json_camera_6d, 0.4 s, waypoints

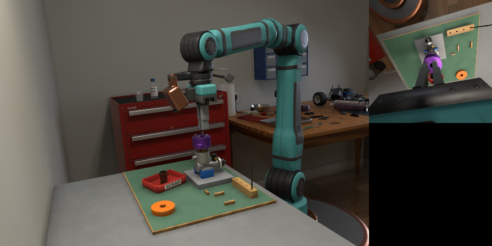R 56 6 916, 7 98 21, 33 17 -93, 11. Camera 372, -8 -98 -20
{"arm": {"position": [0.056, 0.006, 0.916], "rotation": [0.941, -0.137, 0.308, 0.329, 0.171, -0.929], "gripper": 0.011}}

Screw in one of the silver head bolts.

{"arm": {"position": [0.059, 0.007, 0.911], "rotation": [0.212, -0.215, 0.953, 0.975, -0.027, -0.223], "gripper": 0.011}}
